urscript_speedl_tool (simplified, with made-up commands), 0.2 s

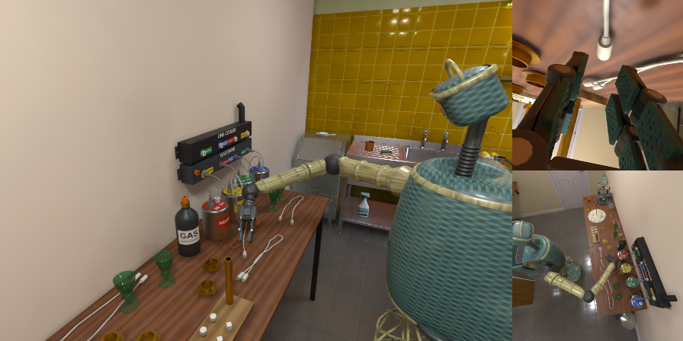R -45 732 1063, -8 67 -74, 99 0 -11, 30. Base. Camera 804, 0 35 94, 100 -1 0

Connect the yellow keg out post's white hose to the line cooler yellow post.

speedl(in_tool([0.006, -0.001, 0.112, 0.07, -0.02, 0.07]), a=5)
rq_move(178)
set_base([0.000, 0.000, 0.00])
